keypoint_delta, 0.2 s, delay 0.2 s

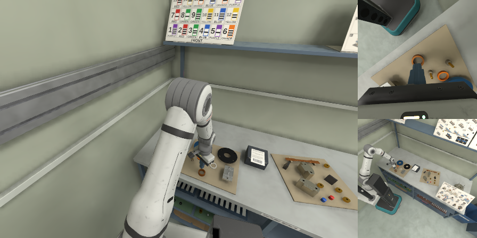R 132 688 493, 0 100 -1, -58 0 81, 0. Base. Head -77 36. Camera 780, 0 59 81, 100 0 0

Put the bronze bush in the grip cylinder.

R501519501501500500501500500 B500500500
